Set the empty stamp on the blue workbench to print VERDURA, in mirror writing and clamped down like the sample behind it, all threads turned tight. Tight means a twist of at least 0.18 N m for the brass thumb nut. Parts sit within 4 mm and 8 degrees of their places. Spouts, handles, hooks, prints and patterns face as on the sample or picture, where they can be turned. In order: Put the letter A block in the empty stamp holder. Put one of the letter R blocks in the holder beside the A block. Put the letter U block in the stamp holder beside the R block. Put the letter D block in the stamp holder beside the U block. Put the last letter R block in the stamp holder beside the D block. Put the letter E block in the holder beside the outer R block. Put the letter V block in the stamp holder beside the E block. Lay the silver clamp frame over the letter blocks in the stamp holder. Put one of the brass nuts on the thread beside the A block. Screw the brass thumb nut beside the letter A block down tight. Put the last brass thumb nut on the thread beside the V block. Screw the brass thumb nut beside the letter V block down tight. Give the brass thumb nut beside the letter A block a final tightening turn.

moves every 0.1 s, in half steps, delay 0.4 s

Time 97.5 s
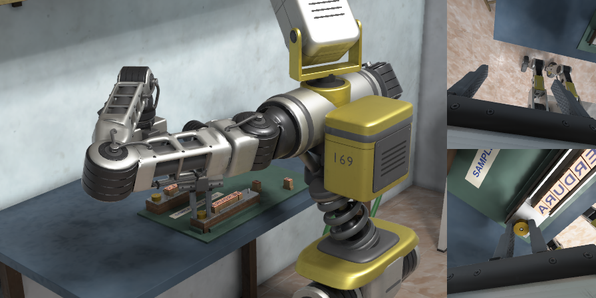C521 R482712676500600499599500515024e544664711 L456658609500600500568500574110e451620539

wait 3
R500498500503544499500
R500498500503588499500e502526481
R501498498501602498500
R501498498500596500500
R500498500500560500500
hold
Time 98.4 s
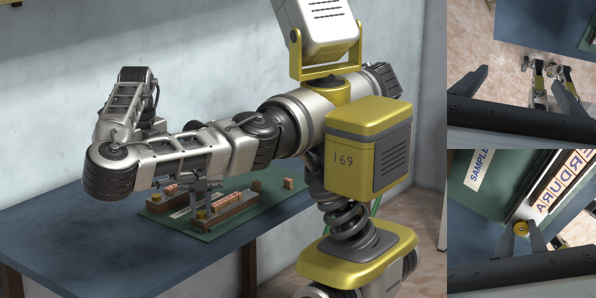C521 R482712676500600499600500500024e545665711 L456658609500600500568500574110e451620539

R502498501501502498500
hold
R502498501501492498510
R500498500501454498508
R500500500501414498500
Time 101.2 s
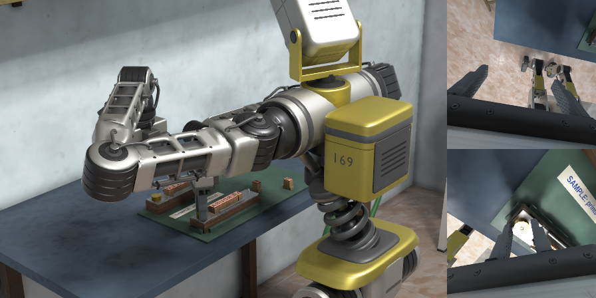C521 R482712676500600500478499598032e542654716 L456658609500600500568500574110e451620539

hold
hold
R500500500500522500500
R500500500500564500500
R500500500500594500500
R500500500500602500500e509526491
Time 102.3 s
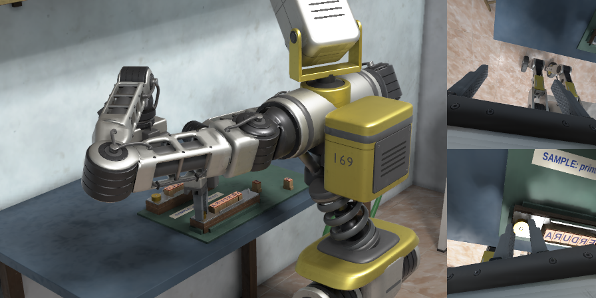C521 R482712676500600500538500592024e542657715 L456658609500600500568500574110e451620539

hold
R500498500500526500500
R500498500500570500500
R501500498502596501500
R501500498502602501500
R500498500500576500500
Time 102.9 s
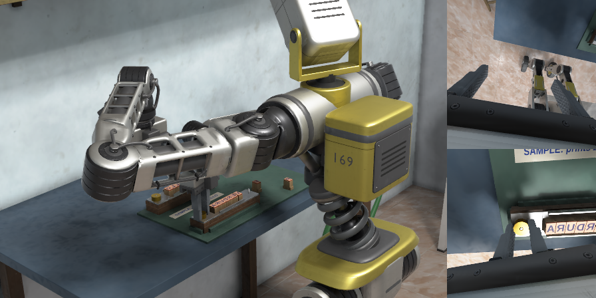C521 R482712676501600500553500584024e543659714 L456658609500600500568500574110e451620539

R500500500500534500500
hold
hold
hold
R500500500500502500512
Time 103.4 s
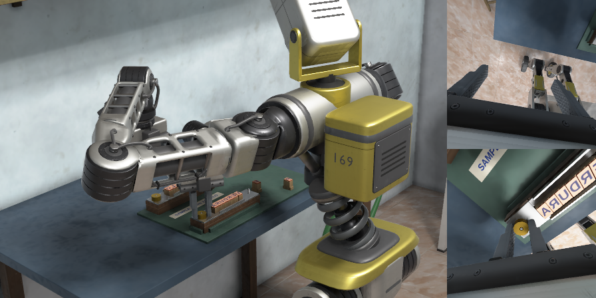C521 R482712676500600500597500526024e544663712 L456658609500600500568500574110e451620539

hold
hold
hold
hold
hold
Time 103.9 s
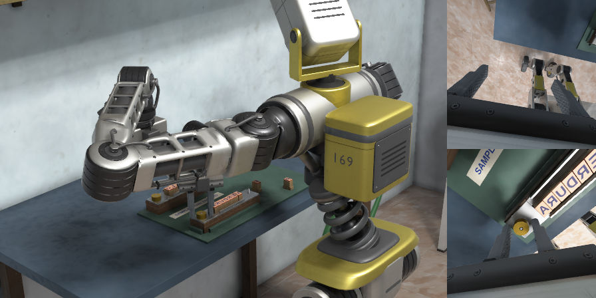C521 R482712676500600500597500522036e544664712 L456658609500600500568500574110e451620539

R500496500
R501480503
R507466514500496500500
R522466548500482500500
R536476579498466499500
R543488597498456499500
R545496603500452500500
R544498604501448498500
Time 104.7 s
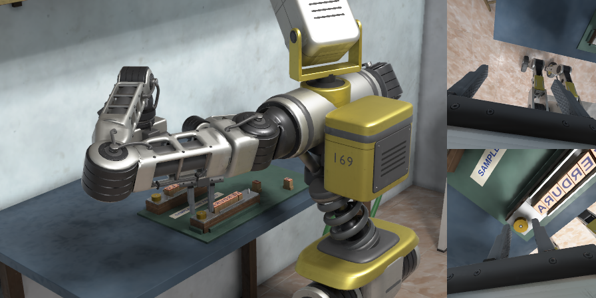C521 R482708677500600500597500523036e544662713 L456658609500600500568500574110e451620539

R544500604501446498500
R546502604500444500500
R546500603500442500500
R544500604500442500500
R544500604500442500500
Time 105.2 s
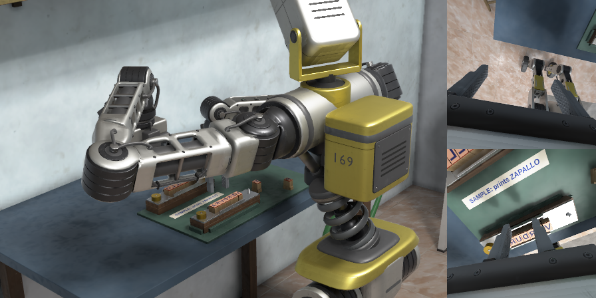C521 R493704703500600500580500560036e561655727 L456658609500600500568500574110e451620539

R546500605500440500500
R546500604500440500500
R545500603501442498500
R545500603501444498500
R544500604500446500500
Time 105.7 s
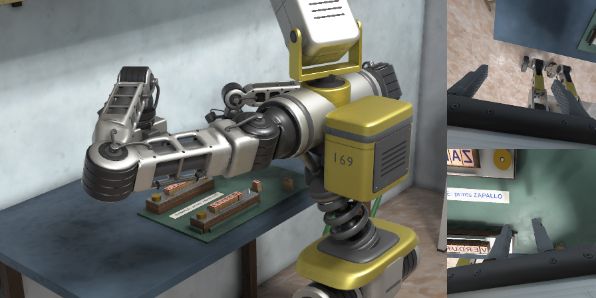C521 R506705732500600500538500592036e578649734 L456658609500600500568500574110e451620539

R545502603500450500500
R544508600502454501500
R539518587502460501500
R524526558500474500500
R511528529500488500500
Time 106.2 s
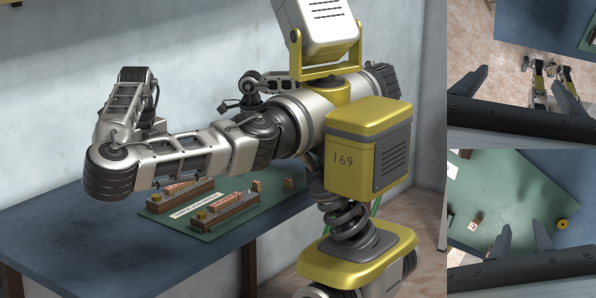C521 R517705758501600500490500600036e586644736 L456658609500600500568500574110e451620539

R504518511
hold
hold
R500502500
R500510500
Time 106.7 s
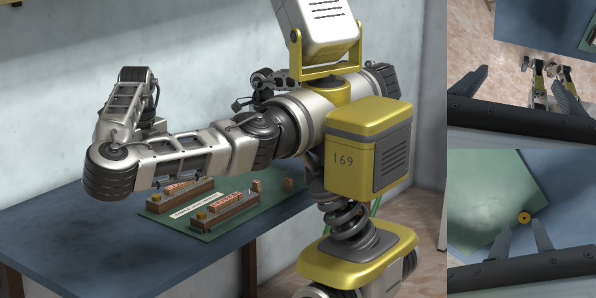C521 R527710780500600500458500591036e583644736 L456658609500600500568500574110e451620539

R497522501
R497534501
R497540501
R499534502
R500524500
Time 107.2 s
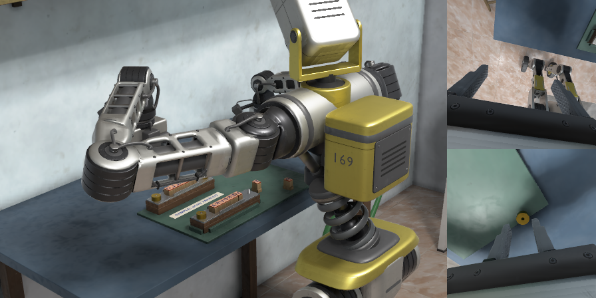C521 R527712780500600500458500591036e583645736 L456658609500600500568500574110e451620539

R500512500
hold
hold
hold
R500500500500500500464
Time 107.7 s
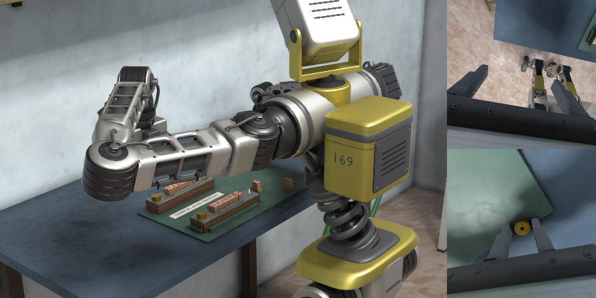C521 R527720780500600500458500591036e580648734 L456658609500600500568500574110e451620539

hold
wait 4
R500490500
R500472500
R496446489500484500500
R490424469500456500500
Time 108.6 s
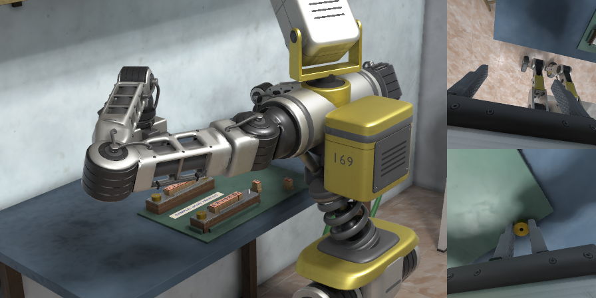C521 R527720780500600500458500591024e580648734 L456658609500600500568500574110e451620539

R486430445500428500500
R482456421498410499500
R479480408498402499500
R479494408500398500500
R480500411500398500500
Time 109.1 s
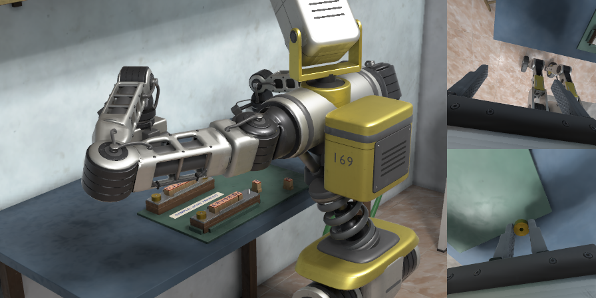C521 R526710777500600500444499583024e584644736 L456658609500600500568500574110e451620539

R479502413498400499500
R479502413498400499500
R479502413498398499500
R479500413498398499500
R478498410500400500500
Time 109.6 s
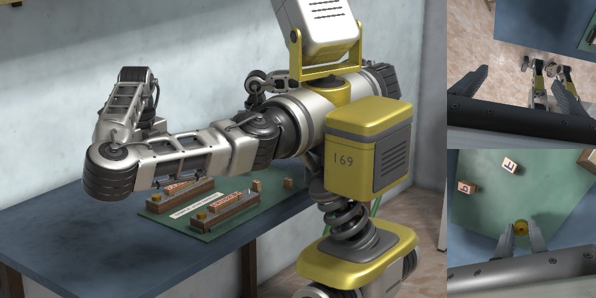C521 R520703752499600501400499496024e590642736 L456658609500600500568500574110e451620539

R477500408500400500500
R476502405500402500500
R480504416498418499500
R486508440500444500500
R492508465500468500500
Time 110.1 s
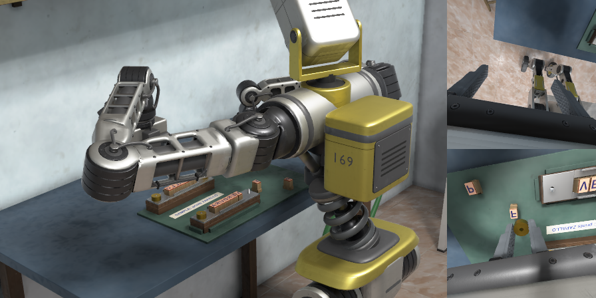C521 R514703727499600500446500416024e586643736 L456658609500600500568500574110e451620539

R496504485
hold
R502500501500500500500
hold
R500500500
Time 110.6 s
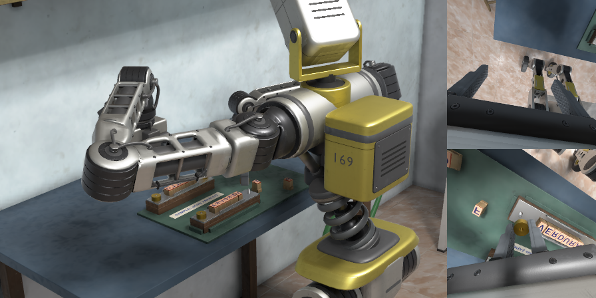C521 R510705710500600500500500400024e578645735 L456658609500600500568500574110e451620539

R502502501
R506504501
R513508501
R515514501
R511516501
R504514500
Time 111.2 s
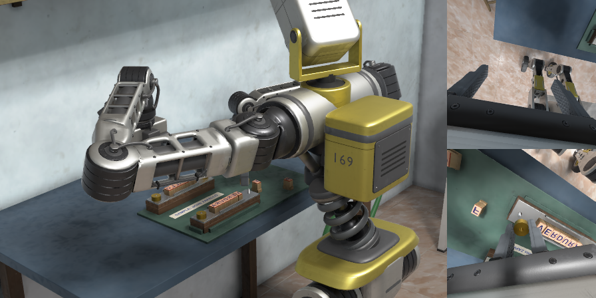C521 R510705710500600500501500400024e578645735 L456658609500600500568500574110e451620539

R500514500
R500514500
R500512500
R500510500
R500508500
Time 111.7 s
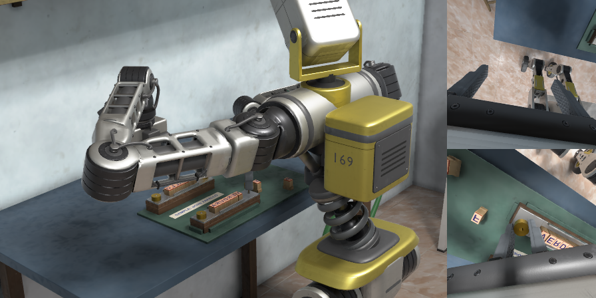C521 R513709710500600500501500400024e580646735 L456658609500600500568500574110e451620539

hold
hold
R503502499500546500500
R503502499500590500500
R501502498500606500500
